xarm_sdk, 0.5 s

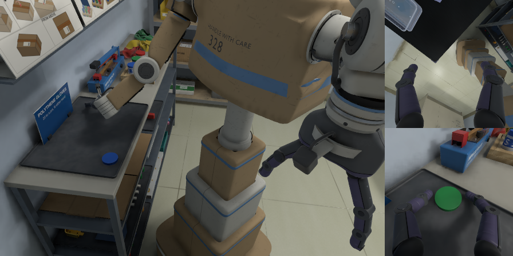R 276 -605 22, -20 -86 -46, -97 23 0, 67, tips 0 -42 146, 0 42 146. L 349 398 418, 0 0 -100, 0 -100 0, 126, tips 0 75 146, 0 -74 147. Base. Camera 638 462 722, -53 -58 -62, -77 63 6
right.set_servo_cartesian([275.9, -605.4, 22.0, 179.9, -62.3, -103.3])
right.set_gripper_position(453)
right.move_thumb(0.0, -41.8, 146.0)
right.move_index(0.0, 42.0, 146.4)
left.set_servo_cartesian([348.8, 398.4, 418.2, 179.9, 0.1, 0.0])
left.set_gripper_position(850)
left.move_thumb(0.0, 74.5, 146.0)
left.move_index(0.0, -74.0, 146.6)
base.move(0.0, 0.0, 0.0)

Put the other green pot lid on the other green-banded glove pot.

right.set_servo_cartesian([277.3, -603.5, 12.5, 180.0, -62.1, -103.4])
right.set_gripper_position(351)
right.move_thumb(0.0, -36.2, 145.9)
right.move_index(0.0, 37.9, 146.4)
left.set_servo_cartesian([348.4, 398.3, 418.3, 180.0, 0.1, 0.0])
base.move(0.1, 0.2, 0.0)
